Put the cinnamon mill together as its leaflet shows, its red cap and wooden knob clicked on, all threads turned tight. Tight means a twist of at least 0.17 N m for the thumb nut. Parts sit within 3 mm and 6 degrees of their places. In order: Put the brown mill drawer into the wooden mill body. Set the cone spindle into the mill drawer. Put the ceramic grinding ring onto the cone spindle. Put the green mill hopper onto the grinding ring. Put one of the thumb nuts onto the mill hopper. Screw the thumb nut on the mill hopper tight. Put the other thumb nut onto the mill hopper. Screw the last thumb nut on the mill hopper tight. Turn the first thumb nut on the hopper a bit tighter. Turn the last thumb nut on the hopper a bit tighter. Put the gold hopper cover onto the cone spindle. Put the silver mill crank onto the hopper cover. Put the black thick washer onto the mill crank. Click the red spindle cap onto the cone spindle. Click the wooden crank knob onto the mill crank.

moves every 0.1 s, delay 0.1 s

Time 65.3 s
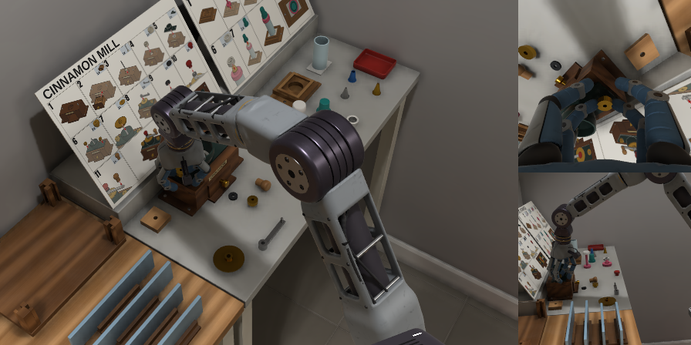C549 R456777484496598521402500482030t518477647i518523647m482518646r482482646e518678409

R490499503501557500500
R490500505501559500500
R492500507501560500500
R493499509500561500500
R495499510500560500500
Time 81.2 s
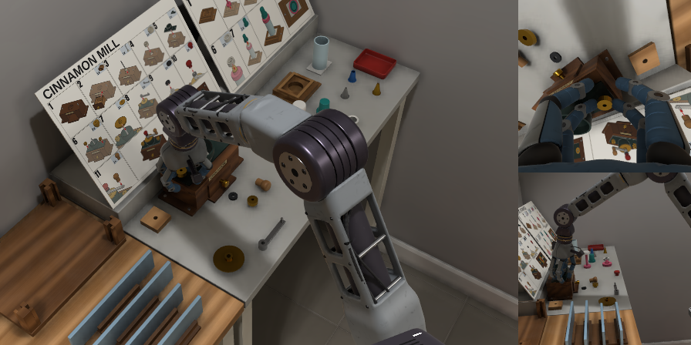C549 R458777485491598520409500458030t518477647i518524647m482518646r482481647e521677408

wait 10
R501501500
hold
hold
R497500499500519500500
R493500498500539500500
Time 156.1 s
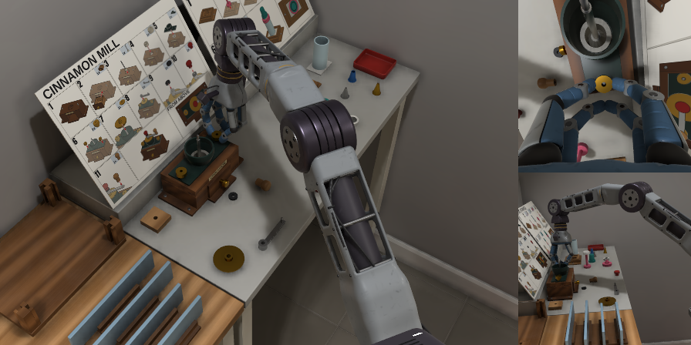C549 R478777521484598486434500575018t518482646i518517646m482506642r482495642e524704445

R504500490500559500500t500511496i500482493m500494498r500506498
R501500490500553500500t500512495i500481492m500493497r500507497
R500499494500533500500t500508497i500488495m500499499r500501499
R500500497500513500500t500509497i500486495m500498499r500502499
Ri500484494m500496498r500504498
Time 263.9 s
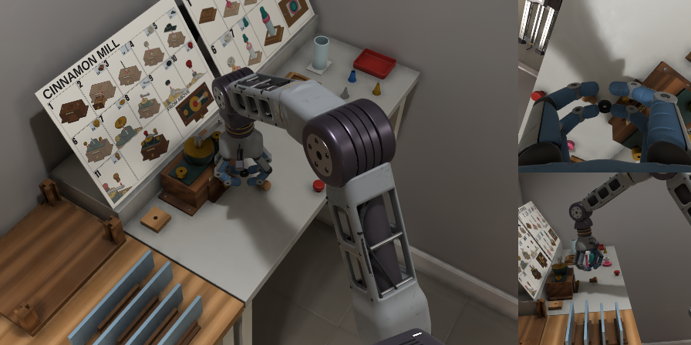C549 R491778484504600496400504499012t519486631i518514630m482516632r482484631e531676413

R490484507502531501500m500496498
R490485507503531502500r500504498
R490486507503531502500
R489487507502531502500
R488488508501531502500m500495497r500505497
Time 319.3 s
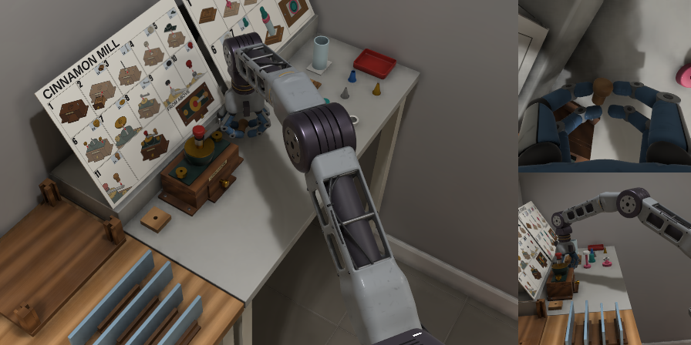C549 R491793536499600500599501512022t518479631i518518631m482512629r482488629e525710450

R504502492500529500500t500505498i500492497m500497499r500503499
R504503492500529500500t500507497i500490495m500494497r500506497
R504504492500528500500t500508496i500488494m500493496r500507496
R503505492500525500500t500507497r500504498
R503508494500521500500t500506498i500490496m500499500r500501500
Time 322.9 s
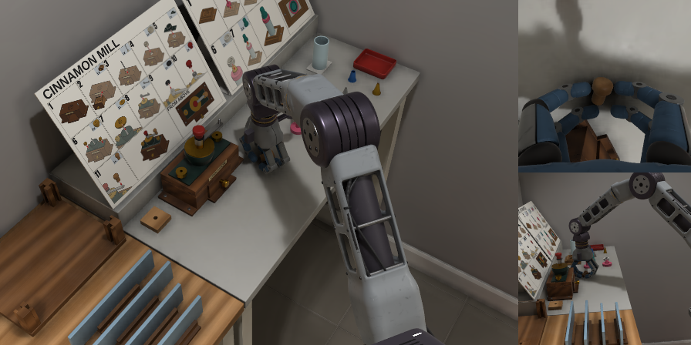C549 R503799516501600501561500421031t518474631i518521631m482517630r482483630e532693437

R500499500t500502500i500502499
R500492501500500501500m500502500r500498500
R501484501499501504500
R502481501496504512500
R502483501493506520500
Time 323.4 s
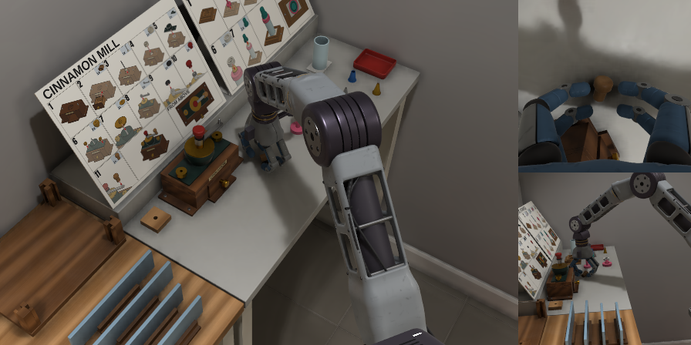C549 R503796516499600501560501420035t518474631i518525630m482525631r482475630e533692437

R502485502491508525500
R502487502490508527500
R502488503489508527500
R502488503488508527500
R502489502487507526500
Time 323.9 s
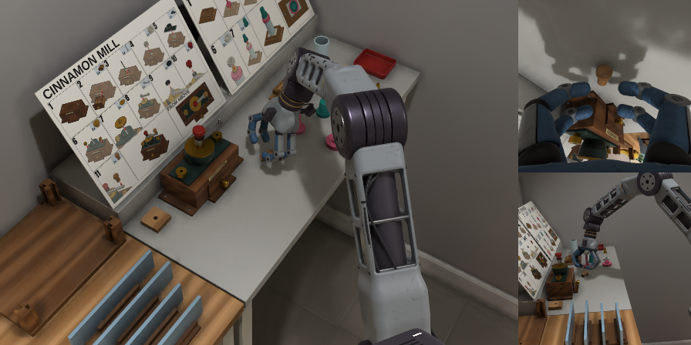C549 R503789517462592490549511413035t518475631i518525630m482525631r482475630e545692440

R502489502487506525500
R501490502488505521500
R501491503490504517500
R500497502493503512500
R500504501496501507500
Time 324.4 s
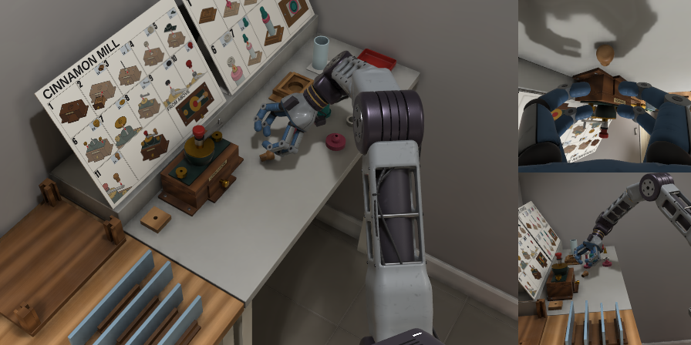C549 R502782518425563479533509406035t518475631i518525630m482525631r482475630e554699447

R500505500
R500503500500500501500
R500500500
hold
R500502500
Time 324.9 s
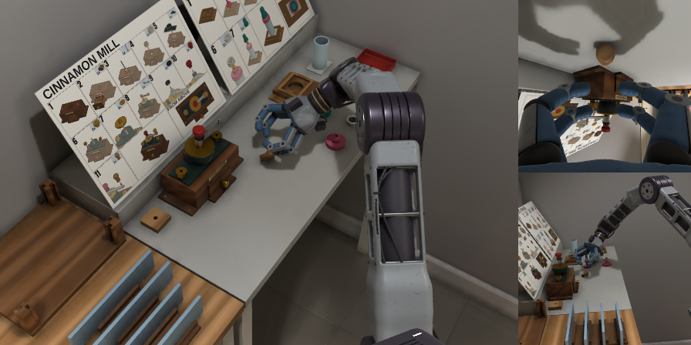C549 R502783518421558478532508406035t518475631i518526630m482525631r482475630e555701449

R501508500
R502516501500501500500
R502520501
R501521500
R500519500
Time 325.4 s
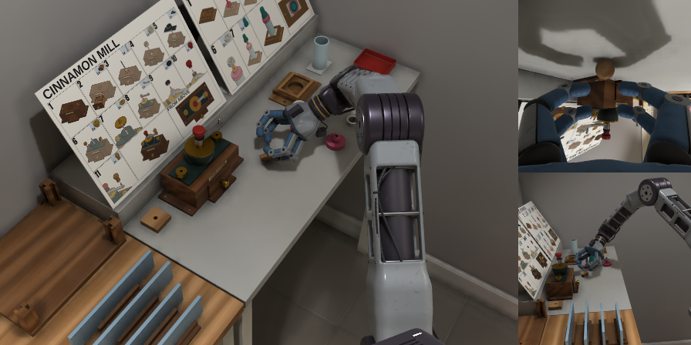C549 R503789518421557479531508405035t518475631i518525630m482525631r482475630e555703451

R500515500
R500508500
hold
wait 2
Rt500504500i500497500m500496500r500503500
Rt500508500i500493500m500493500r500507500
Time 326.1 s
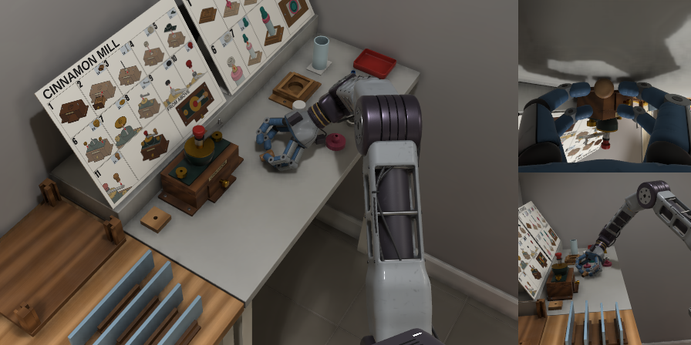C549 R503794518421558479531508405035t518475631i518526630m482525631r482475630e555706453

Rt500505500i500490500m500495500r500510500
Ri500495500m500495500r500505500
Rt500496500i500501500m500495500r500505500
Rt500501497i500494497m500494497r500505497
Rt500510494i500483490m500485491r500515491
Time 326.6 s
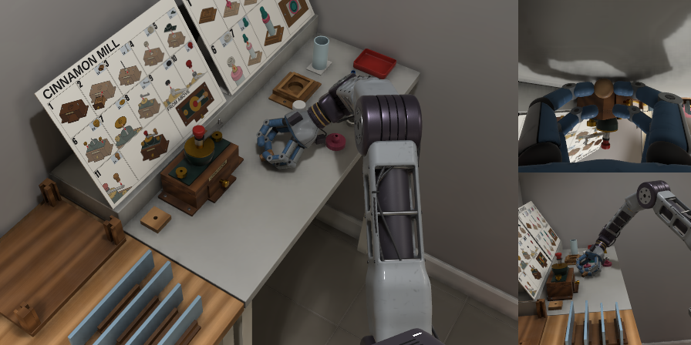C549 R503794518421558479531508405024t518479631i518519631m482518631r482483631e555706453

Rt500519489i500472482m500476483r500525483
Rt500519490i500473482m500478485r500522485
Rt500520489i500472482m500483490r500517490
Rt500518491i500473484m500485493r500514493
Rt500515492i500476486m500488494r500511494
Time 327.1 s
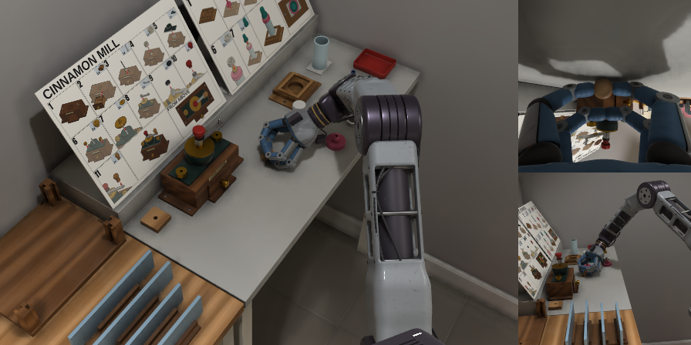C549 R503794518421558479531508405019t518481630i518517630m482506625r482495624e555706453

Rt500512494i500480489m500492496r500507496
R500497500t500508496i500486493m500498499r500502499
R500493500t501505498i500490495m500501501r500499501
R499486500503498500500t501504498i500492496m500503501r500497502
R498480500508496499500t500504498i500493497m500504502r500496502
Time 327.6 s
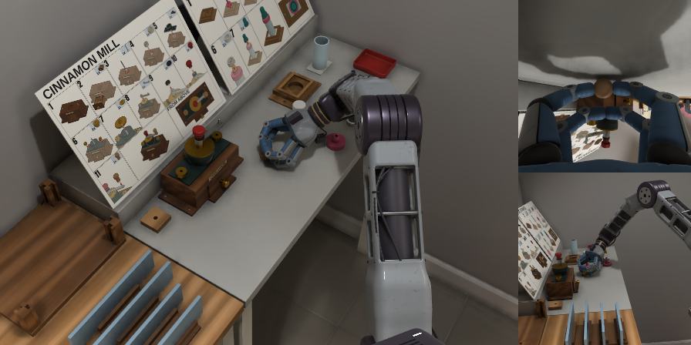C549 R503793518421558479531508405019t518481630i518517631m482506627r482494626e555705453

R496476499515492498500t500503499i500495498m500505502r500496502
R494477498521488498500r500496502
R492480498525486497500t500502499i500496498m500503501r500497501
R492482497526485496500t500503499
R492483497526484495500t500505498i500493497m500499500r500501500
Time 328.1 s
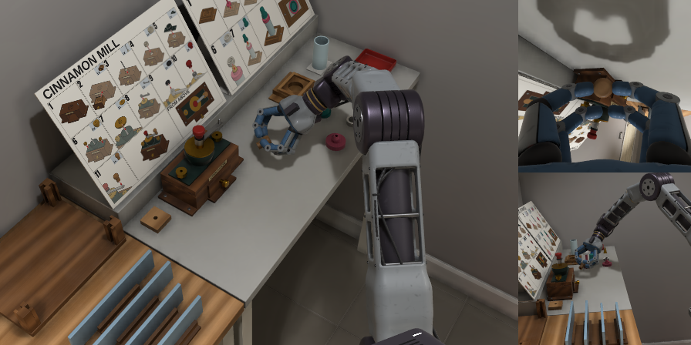C549 R501783518426565485546532417021t518480631i518517631m482512629r482489629e553696445

R492485498525483495500t500507497i500490495m500495498r500504498
R491486498524482495500t500508495i500488493m500493496r500507496
R492486497523482494500t500508496i500488494
R492486497523482494500t500507497i500489495m500498499r500503499
R492487497523481493500r500500501
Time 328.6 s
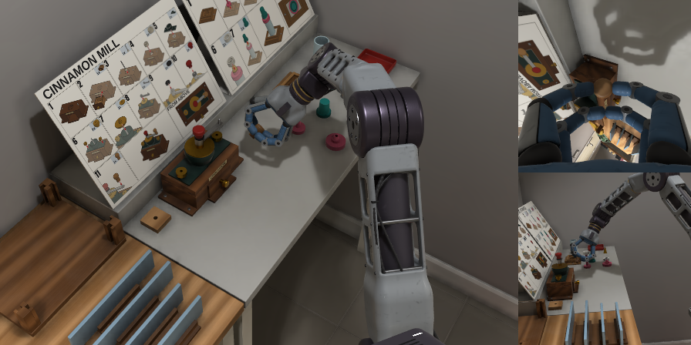C549 R497776517435576494568555451020t518481631i518517630m482508627r482493627e549687435

R492487498522481492500t500506497i500490496m500501501r500499501
R491487497521480491500t500505497i500492496m500502501r500498501
R491487498521480491500t500504498i500493497m500504502r500497501
R491487497520480491500t500503499i500495498m500504502r500496502
R490486497520479490500t500503499m500504502r500496502
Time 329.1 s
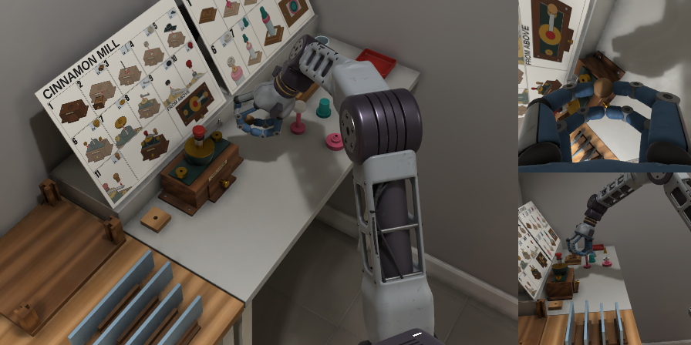C549 R493769516448585507585552505020t518480631i518517631m482509628r482492628e545681426

R490487497519479489500m500502501
R488486497518479489500t500504498i500493497m500499500r500501500
R488485497517479488500t500506497i500492496m500497498r500503498
R487486497515481489500t500507497i500490496m500496498r500504498
R486488496513483490500t500507497i500490495m500496498r500504498
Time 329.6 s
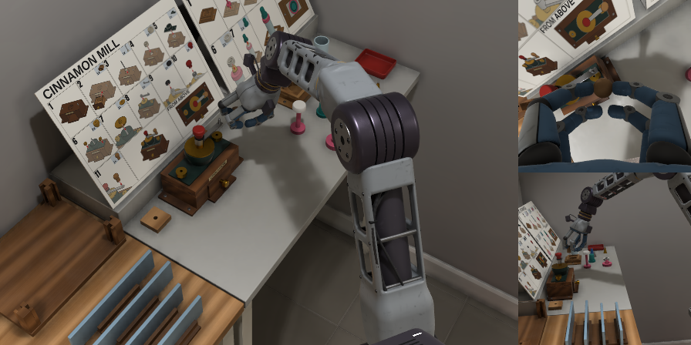C549 R487761515460590519582526551021t518480631i518517631m482511629r482490629e541676418

R489495497509488493500i500489495
R494504498505493496500t500506497i500490495r500501499
R498510499t500505497i500491496m500501500r500499500
R500507500t500504498i500492497m500502501r500498501
R500502500500500500500i500494497m500503501r500497501
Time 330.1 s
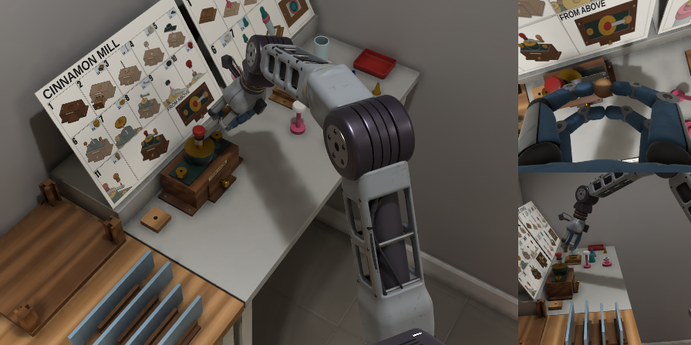C549 R483761514466591525573509568020t518480631i518517631m482508627r482493627e538675415

Rt500504499m500503502r500497502
hold
R498500504499500499500t500504498
R492500510497500497500
R489501512496500496500m500500499r500500499
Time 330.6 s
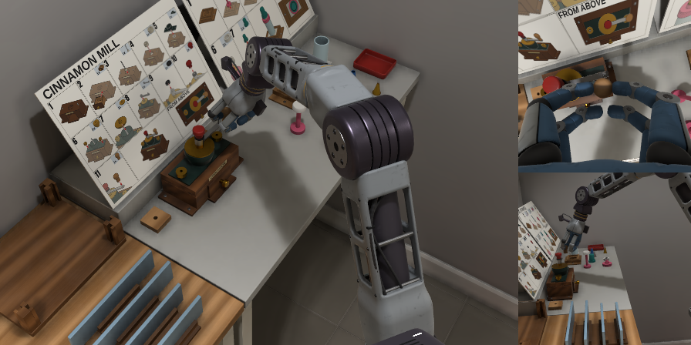C549 R483761514467591524573508568021t518480631i518517631m482511629r482489629e538675416

R491501510497500497500t500505498i500492497m500499499r500501499
R495502506498499498500t500506497i500491496m500497498r500503498
R497504503t500507497i500489495m500496498r500504498
R498505500500500500500
R499505499i500490495
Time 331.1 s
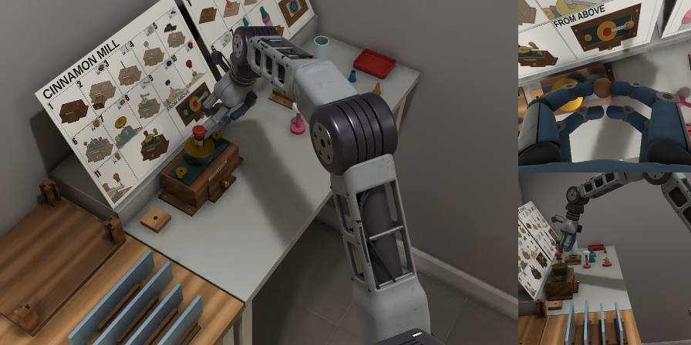C549 R479762518471594519573508568020t518480631i518516631m482509627r482492627e534680422

R500505499t500506497i500491496m500500501r500500501
R500506500i500492496m500502501r500498501
R500505500t500505498i500493497m500503501r500497501
Rt500504498i500494497m500503501r500497501
Rt500503498i500495498m500503501r500497501
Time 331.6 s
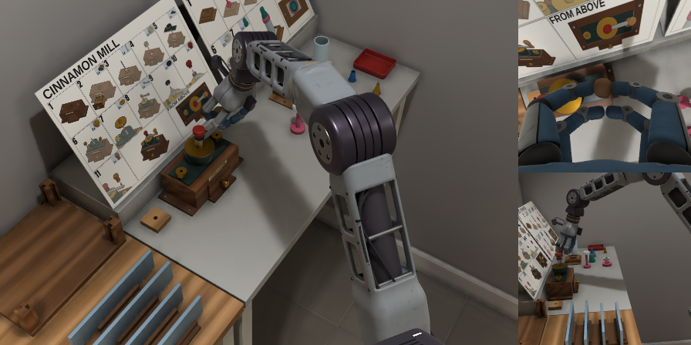C549 R479765518471594520573508568020t518480631i518517631m482509628r482492628e534680423

hold
Rt500505498i500493497m500499500r500501500
R500500500t500507497i500490495m500496498r500504498
R500502500t500508496i500488494m500494497r500506497
hold
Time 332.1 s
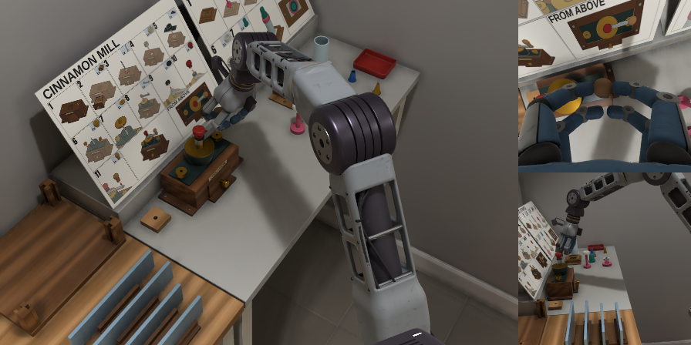C549 R479765518471594520573508568020t518480631i518517631m482509627r482491627e534680423

R500502500t500507497i500489495m500499500r500501500
Rt500506498i500490496m500501501r500499501
Rt500505498i500491496m500502501r500498501
Rt500504498i500493497m500503501r500497501
Rt500502499i500496499m500501501r500499501
Rt500501500i500499500m500499500r500501500
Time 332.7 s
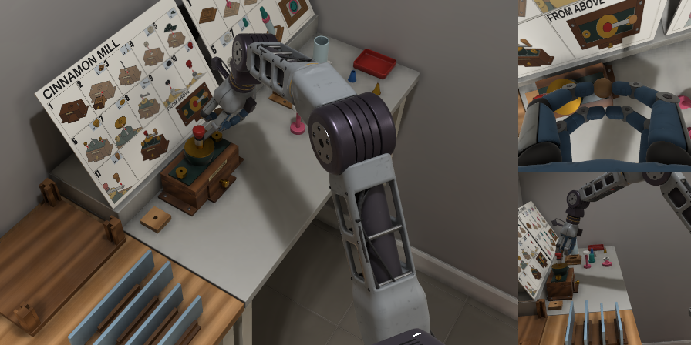C549 R479766518471594520573508568020t518480631i518517631m482509627r482492627e534681423

Rt500500499i500501500
Rt500499499m500500499r500500499
Ri500501499
Rt500499500m500502500r500498500
Rt500495500i500505499m500506500r500494500
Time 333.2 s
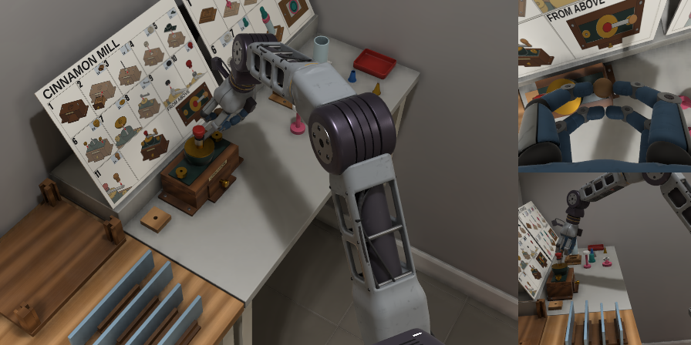C549 R479766518471594520573508568024t518479631i518518632m482509627r482492627e534681423

Rt500493500i500508499m500513502r500486502
Rt500495501i500507500m500513503r500486503
Rt500499500i500503500m500510503r500489503
R500495500t500502500m500506502
R500487500499500500500
